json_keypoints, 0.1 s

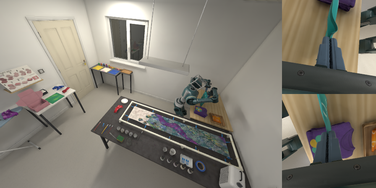R 356 65 1095, 1 8 -100, 100 -1 0, 2. L 358 312 1076, -1 -73 -68, -100 0 1, 2. Base. Camera -397 -1627 2221, -24 71 -66, 93 37 6
{"right": {"points": [355.2, 55.2, 1214.5, 345.0, 64.8, 1094.8, 366.6, 64.6, 1094.9]}, "left": {"points": [359.1, 400.3, 1157.9, 347.3, 312.2, 1076.5, 369.2, 312.1, 1076.4]}, "base": [0.0, 0.0, 0.000]}

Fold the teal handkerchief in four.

{"right": {"points": [359.8, 55.0, 1199.5, 349.5, 64.6, 1079.8, 371.1, 64.4, 1079.9]}, "left": {"points": [364.3, 403.0, 1140.2, 351.9, 312.7, 1061.2, 375.3, 312.6, 1061.2]}}
